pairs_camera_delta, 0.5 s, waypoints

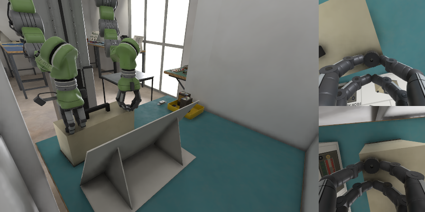R -305 74 552, -7 89 45, -69 -37 62, 22, tips 18 -19 147, 18 19 146, -18 7 143, -18 -6 142. L -140 6 711, -7 89 45, 87 -16 46, 22, tips 18 18 147, 18 -20 146, -18 -6 143, -18 7 142. Base. Camera 494, 7 -89 -45

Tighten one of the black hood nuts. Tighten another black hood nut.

R: position x=+1 y=+9 z=-18 rotation rx=-5.1 ry=+61.4 rz=+31.1 grip=-15 thumb thumb_x=+0 thumb_y=+13 thumb_z=-5 index index_x=+0 index_y=-18 index_z=-7 middle middle_x=+0 middle_y=-4 middle_z=-2 ring ring_x=+0 ring_y=+4 ring_z=-2 | L: position x=-21 y=-3 z=+2 rotation rx=-4.8 ry=+61.3 rz=+30.9 grip=-15 thumb thumb_x=+0 thumb_y=-13 thumb_z=-5 index index_x=+0 index_y=+18 index_z=-7 middle middle_x=+0 middle_y=+4 middle_z=-2 ring ring_x=+0 ring_y=-4 ring_z=-2 | base forward=+0 left=+0 turn_left=+0.0
